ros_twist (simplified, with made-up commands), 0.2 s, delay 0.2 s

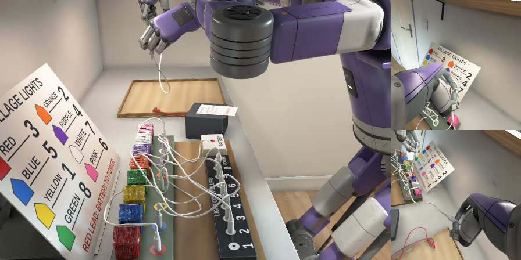R 529 -332 298, 0 0 -100, 82 57 0, 0, tips 18 36 106, 19 56 107, 6 45 63, -10 43 56. L 529 -12 297, 53 -47 -70, -62 -78 6, 0, tips 14 -36 106, 19 -56 110, 6 -45 63, -10 -42 56. Base. Camera 463 858 465, -4 -92 -40, -100 5 -1

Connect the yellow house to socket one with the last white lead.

right_twist: {linear: {x: 0.000, y: 0.000, z: 0.000}, angular: {x: 0.00, y: 0.00, z: 0.00}}
right_gripper: {position: 0.000}
right_thumb: {thumb_x: 0.000, thumb_y: 0.000, thumb_z: 0.000}
right_index: {index_x: 0.000, index_y: 0.000, index_z: 0.000}
right_middle: {middle_x: 0.000, middle_y: 0.000, middle_z: 0.000}
right_ring: {ring_x: 0.000, ring_y: 0.000, ring_z: 0.000}
left_twist: {linear: {x: 0.000, y: 0.000, z: 0.000}, angular: {x: 0.00, y: 0.00, z: 0.00}}
left_gripper: {position: 0.000}
left_thumb: {thumb_x: 0.000, thumb_y: 0.000, thumb_z: 0.000}
left_index: {index_x: 0.000, index_y: 0.000, index_z: 0.000}
left_middle: {middle_x: 0.000, middle_y: 0.000, middle_z: 0.000}
left_ring: {ring_x: 0.000, ring_y: 0.000, ring_z: 0.000}
cmd_vel: {linear: {x: 0.000, y: 0.114}, angular: {z: 0.00}}
